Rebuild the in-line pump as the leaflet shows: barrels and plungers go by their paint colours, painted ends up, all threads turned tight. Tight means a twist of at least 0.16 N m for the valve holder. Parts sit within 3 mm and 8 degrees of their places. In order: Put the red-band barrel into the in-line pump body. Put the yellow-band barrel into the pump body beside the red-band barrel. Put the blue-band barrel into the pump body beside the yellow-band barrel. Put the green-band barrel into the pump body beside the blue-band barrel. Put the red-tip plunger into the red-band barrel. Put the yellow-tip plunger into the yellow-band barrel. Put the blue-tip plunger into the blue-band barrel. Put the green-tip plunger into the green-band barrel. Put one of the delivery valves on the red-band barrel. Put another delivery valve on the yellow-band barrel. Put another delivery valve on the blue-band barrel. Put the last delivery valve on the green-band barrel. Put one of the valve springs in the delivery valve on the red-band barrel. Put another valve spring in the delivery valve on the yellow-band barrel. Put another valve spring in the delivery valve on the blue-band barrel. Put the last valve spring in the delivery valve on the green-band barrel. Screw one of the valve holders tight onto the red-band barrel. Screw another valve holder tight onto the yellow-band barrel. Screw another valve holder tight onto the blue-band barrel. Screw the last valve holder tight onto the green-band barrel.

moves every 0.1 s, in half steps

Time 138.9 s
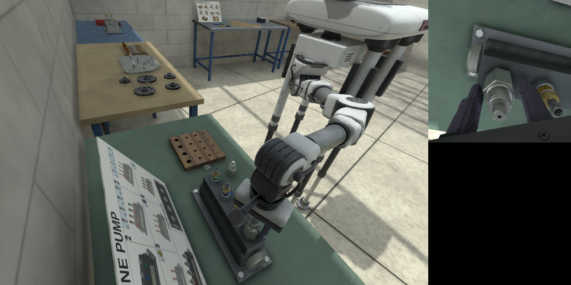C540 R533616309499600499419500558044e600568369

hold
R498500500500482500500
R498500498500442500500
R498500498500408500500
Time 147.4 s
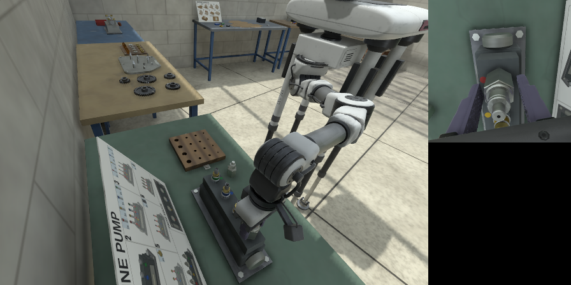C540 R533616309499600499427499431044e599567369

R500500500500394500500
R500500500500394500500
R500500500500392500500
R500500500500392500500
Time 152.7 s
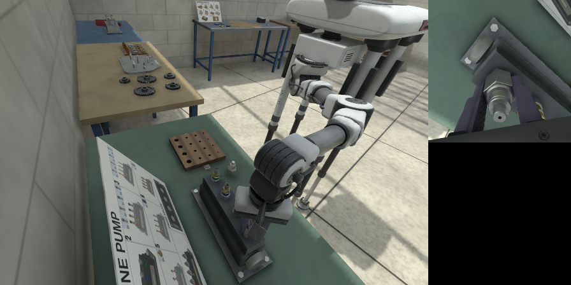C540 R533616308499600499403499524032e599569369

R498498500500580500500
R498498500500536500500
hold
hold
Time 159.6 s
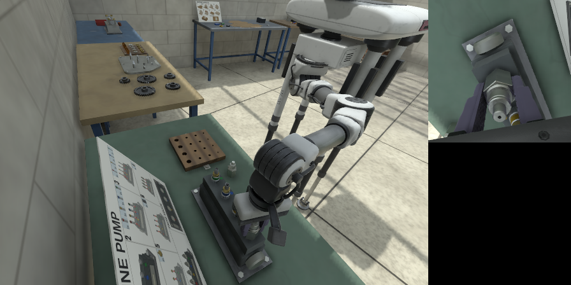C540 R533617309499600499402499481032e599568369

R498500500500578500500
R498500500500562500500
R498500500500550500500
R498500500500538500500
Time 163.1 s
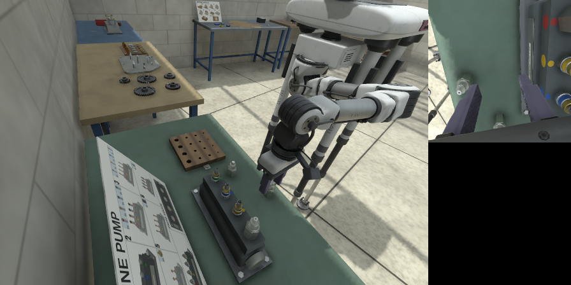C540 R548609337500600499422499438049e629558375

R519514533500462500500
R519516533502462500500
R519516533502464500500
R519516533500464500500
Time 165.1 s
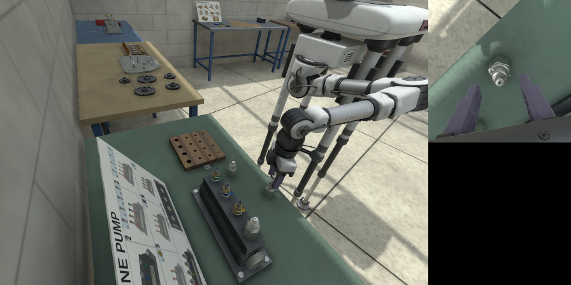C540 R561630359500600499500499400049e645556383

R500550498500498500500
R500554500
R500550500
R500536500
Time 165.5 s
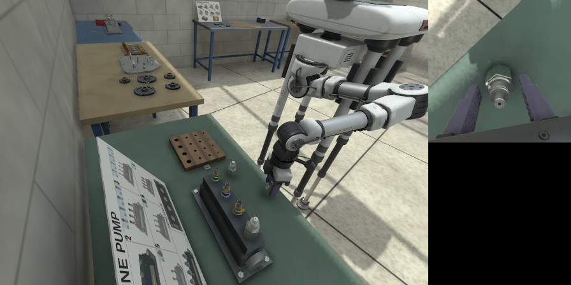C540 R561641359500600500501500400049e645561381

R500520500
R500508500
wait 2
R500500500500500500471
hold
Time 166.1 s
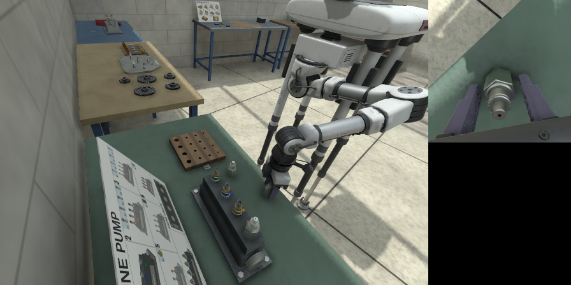C540 R561644359500600499501499400049e644562380

hold
hold
hold
hold
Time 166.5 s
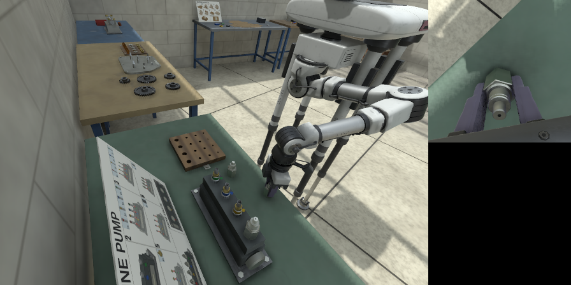C540 R561644359500600499501499400032e644562380

R500498500
R498488498
R495472495500498500500
R483454484500486500500
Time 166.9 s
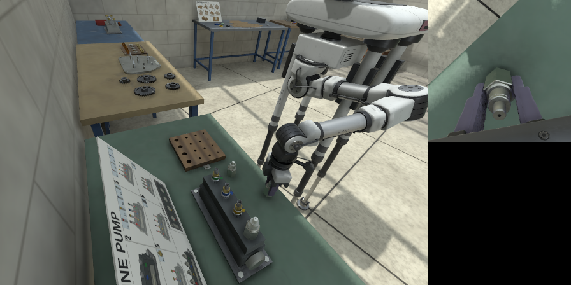C540 R560640358500600500503499400032e644561381

R473442473500472500500
R465438465500464500500
R464440461500462500500
R462442461500462500500e458488486
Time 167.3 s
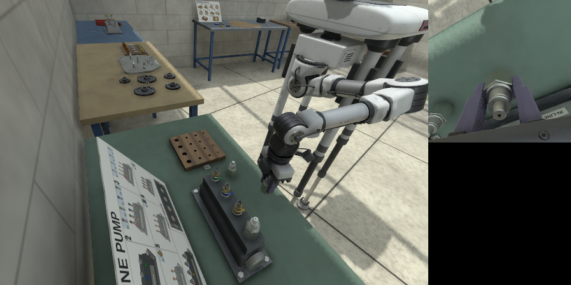C540 R553626350500600500529500404032e637555379

R460442460498462500500e461506483
R458444458498462500500e458502484
R460446458500462500500
R458446458500462500500
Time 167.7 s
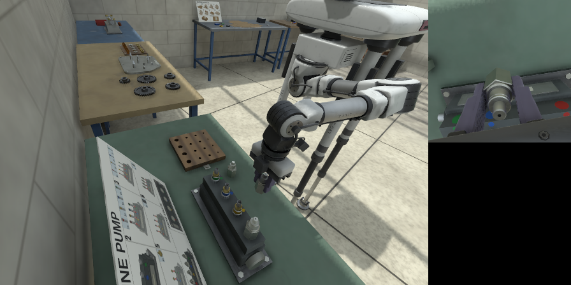C540 R545616342500600500552500415032e628554376

R456448457498464500500e445496488
R457450455498464500500e444508485
R457452453500462500500
R455454453500462500500
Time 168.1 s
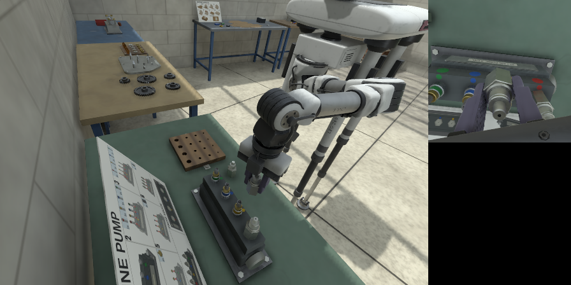C540 R534603331500600500577500436032e615554373

R453458454498464502500
R458474460498470502500
R467492466498480500500
R480508479500490500500
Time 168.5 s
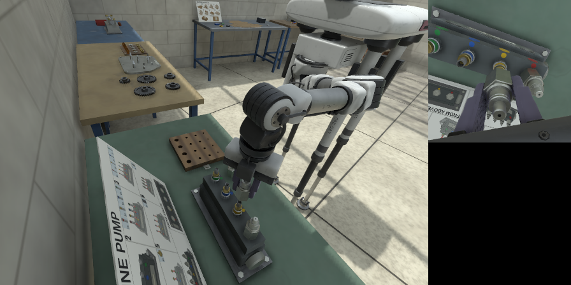C540 R526599323499600500588500452032e601553373

R492514492
R498510498
hold
hold
R502500500
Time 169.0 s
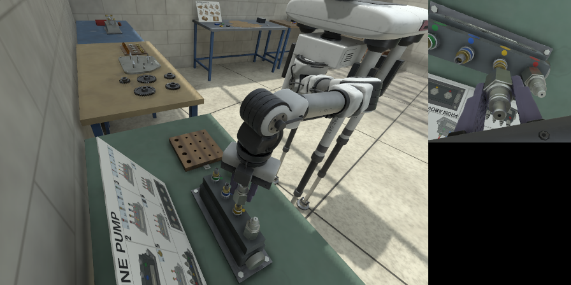C540 R525600322499600500588501452032e599554373

R502502500
R502512500
R500524500
R500536500
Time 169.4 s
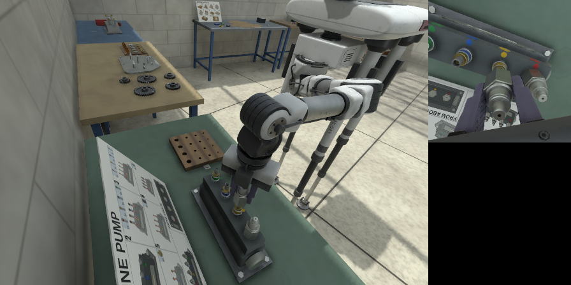C540 R526602322499600500588501452032e600555372

R500544500
R500542500
R500532500
R502522500
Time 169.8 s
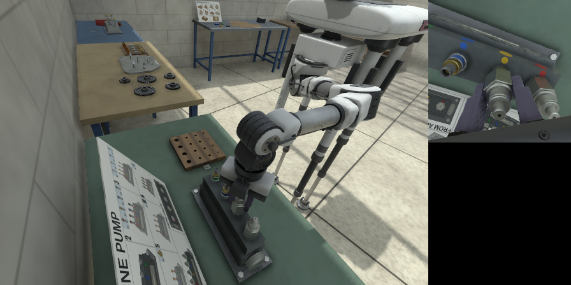C540 R526612322499600500588501452032e601559371

R502518500
R500516500
R500512500
hold
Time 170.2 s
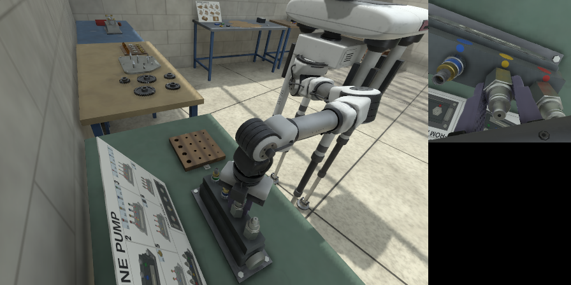C540 R526615322499600499588501452032e601561371

hold
R500504500500542500500
R500504500500584500500
R500504500500600500500
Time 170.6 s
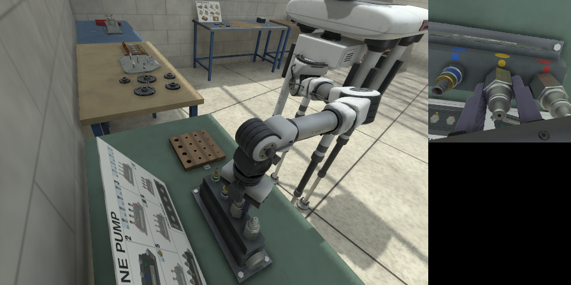C540 R526615322499600499570500428032e601562370

R502504500500602500500
R502504500500604500500
R502504500500604500500
R500504500500602500500
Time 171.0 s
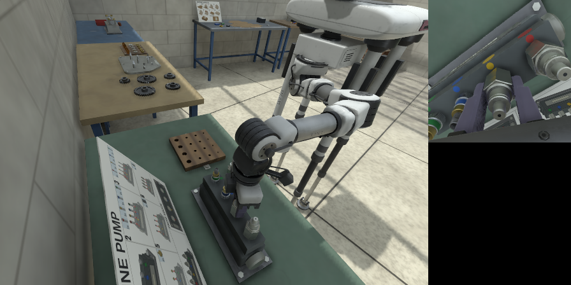C540 R526615322499600499510499400032e602564370

R500504500500602500500
R500504500500602500500
R500504498500604500500
R500504498500604500500
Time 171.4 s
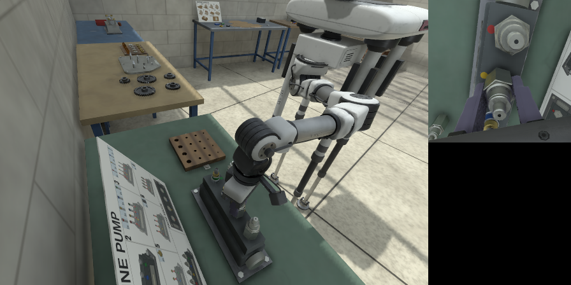C540 R526616322499600499439499421032e602566369

R500504498500602500500
R500504498500602500500
R500504498500604500500
R500504498500604500500
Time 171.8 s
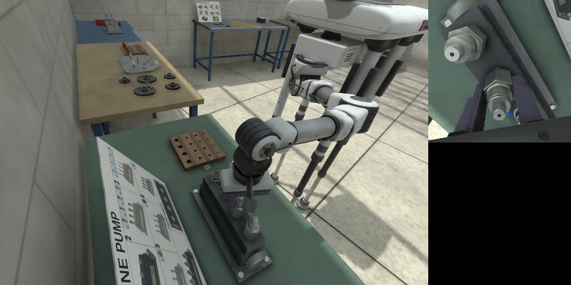C540 R526616322499600499401499486032e602567369

R500504498500602500500
R500504498500602500500
R500504498500596500500
R500502498500560500500
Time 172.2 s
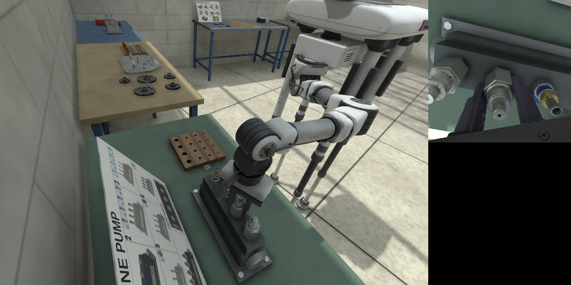C540 R526616322499600499423500564032e602569369

R500502498500522500500
hold
hold
R500500500
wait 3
R500500500500500500512
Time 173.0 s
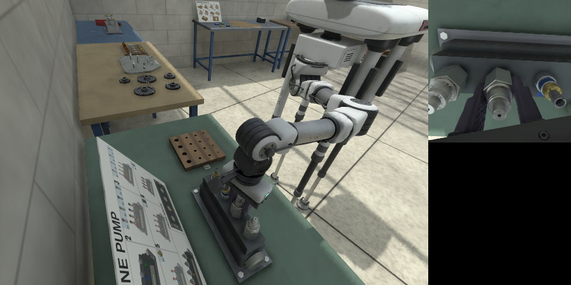C540 R526616322499600499430500571032e602569369

hold
hold
hold
R500500500500498500500
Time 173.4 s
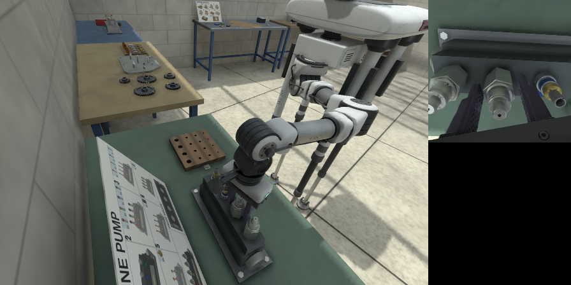C540 R526616322499600499430500571044e602569369

R500502500500464500500
R500504500500422500500
R500502500500398500500
R500500500500394500500
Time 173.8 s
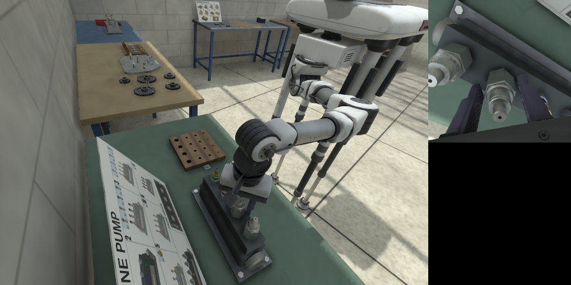C540 R526616322499600499402500521044e602568369

R500498500500394500500
R500500500500394500500
R500500498500392500500
R498500500500392500500
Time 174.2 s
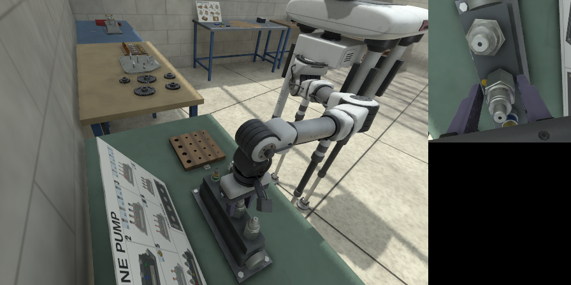C540 R526616322500600499417499444044e602567369

R500500500500394502500
R500500500500394500500
R502500500500392500500
R500498500500392500500
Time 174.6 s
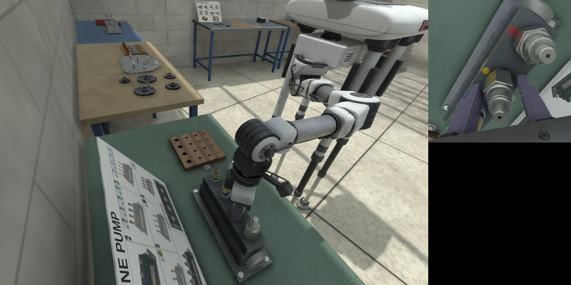C540 R526616322499600499483499401044e602565370

R500500500500394500500
R500500500500394500500
R500500500500394500500
R500500500500392500500
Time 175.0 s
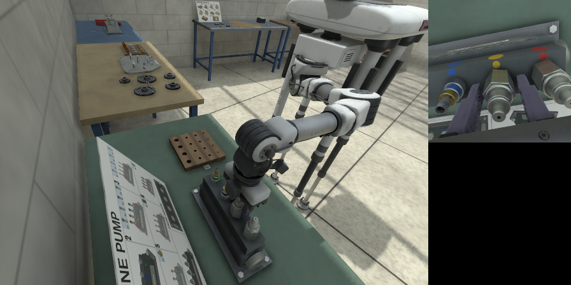C540 R526616322499600500559500419044e602562370

R500500500500392500500
R500500500500394500500
R500500500500394500500
R500498500500394500500
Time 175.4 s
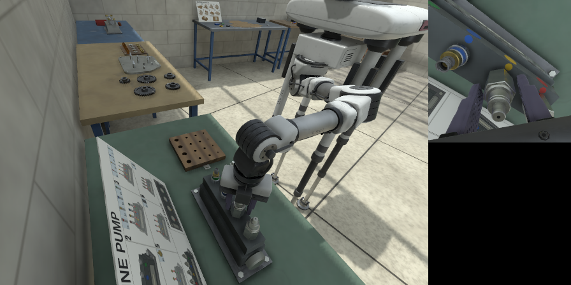C540 R526616322499600500599501487044e602560371

R500500500500394500500
R500500500500392500500
R500500500500392498500
R500500500500394498500
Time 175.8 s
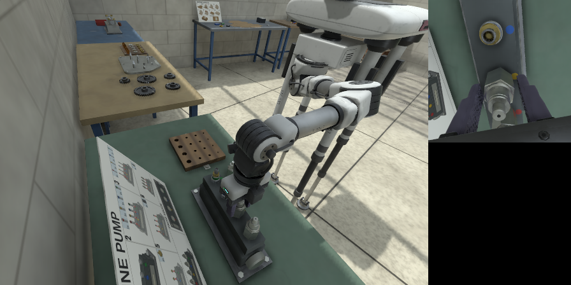C540 R526616322499600500584501555044e601557372

R498500500500394500500
R500498500500396500500
R500500500500428500500
hold
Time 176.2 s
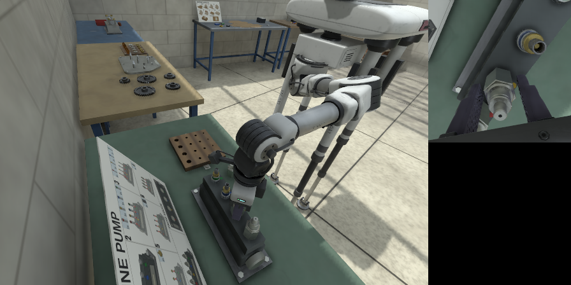C540 R526616322499600500527501596044e600554373

hold
hold
R500500500500500500476
hold
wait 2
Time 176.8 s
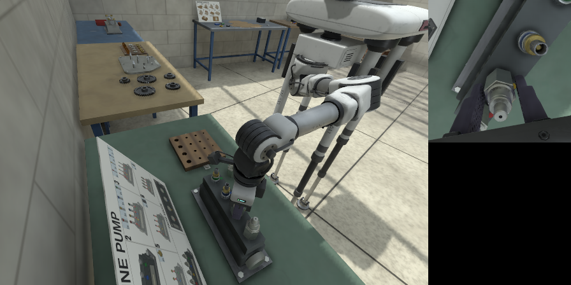C540 R526616322499600500527501596032e600554373

hold
hold
R500500500498516500500
R500500500498558500500
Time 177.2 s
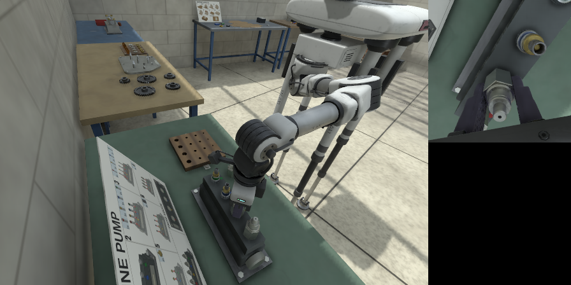C540 R526616322499600500531501595032e600554373

R500500500500592500500
R500500500500604500500
R500500500500606500500
R500500500500606500500
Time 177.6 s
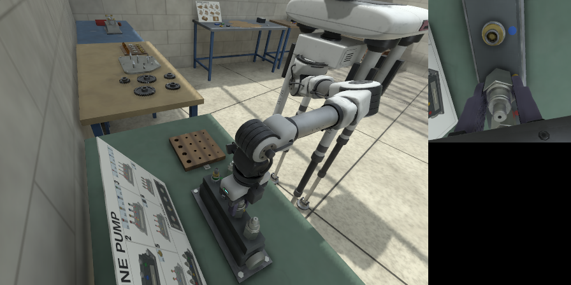C540 R526616322499600499582501558032e601557372

R500500500500606500500
R500500500500606500500
R500500500500606500500
R500500500500606500500
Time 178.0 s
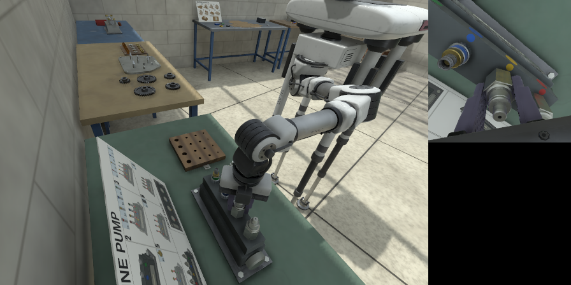C540 R526616322500600499598500482032e601560371

R500500500500606500500
R500500500500608500500
R500500500500608500500
R500500500500606500500
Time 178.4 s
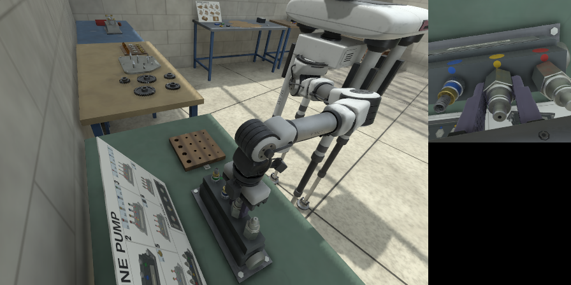C540 R526616322499600499546499411032e602563370

R500500500500606500500
R500500500502606500500
R500500500502606500500
R500500500500606500500
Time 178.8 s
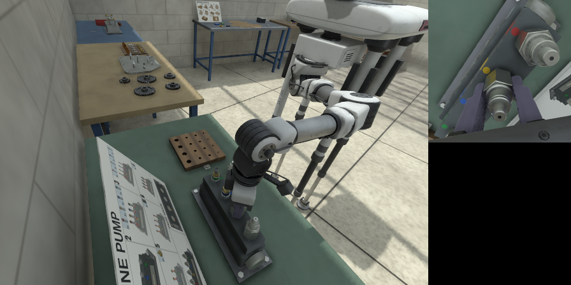C540 R526616322499600499469499405032e602565370

R500500500500606500500
R500500500500606500500
R500500500500606500500
R500500500500606500500
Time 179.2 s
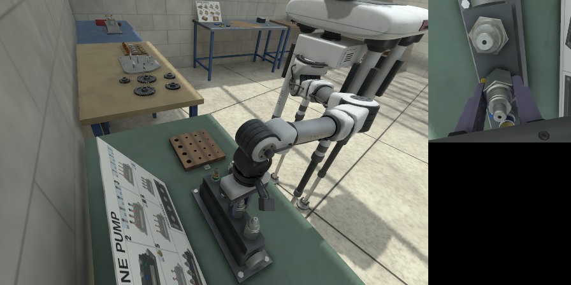C540 R526616322499600499415499447032e602567369

R500500500500608500500
R500500500500608500500
R500500500500606500500
R500500500500606500500
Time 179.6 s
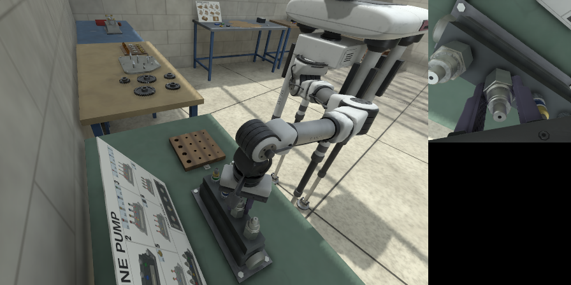C540 R526616322499600499403499525032e602568369

R500500500500590500500
R500500500500548500500
R500500500500514500500
hold
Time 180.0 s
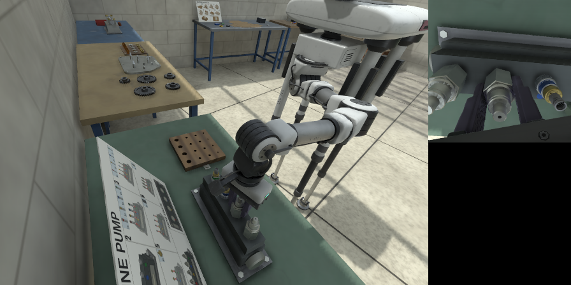C540 R526616322499600499428500569032e602569369

hold
R500498500500500500512
hold
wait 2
R500500500
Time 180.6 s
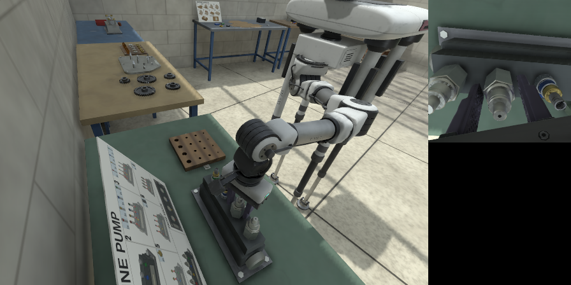C540 R526616322499600499428500569044e602569369

hold
R500502500500484500500
R500500500500442500500
R500500500500408500500
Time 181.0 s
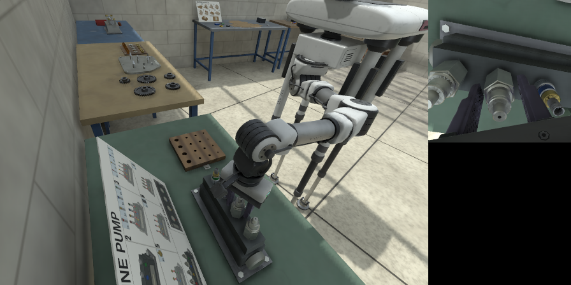C540 R526616322499600499416500554044e602569369

R500500500500396500500
R500500500500394500500
R500500500500392500500
R500500500500392500500
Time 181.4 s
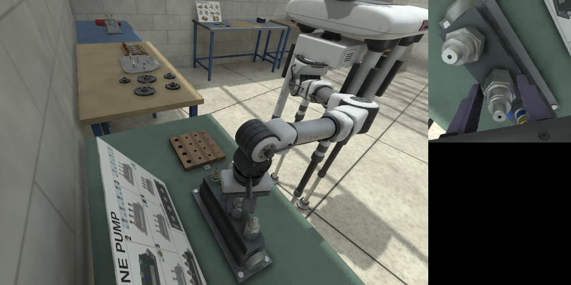C540 R526616322499600499403499478044e602567369

R500500500500392500500
R500500500500394500500
R500500500500394500500
R500500500500394500500
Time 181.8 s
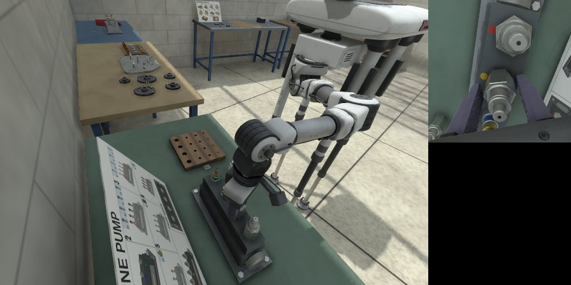C540 R526616322500600499448499414044e602565370

R500498500500392500500
R500500500500392500500
R500500500500394500500
R500500500500394500500
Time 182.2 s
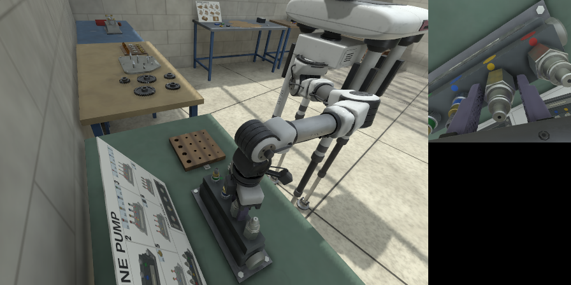C540 R526616322500600500526500403044e602563370

R500500500500392500500
R502500500500392500500
R500500500500394500500
R500500500498394500500
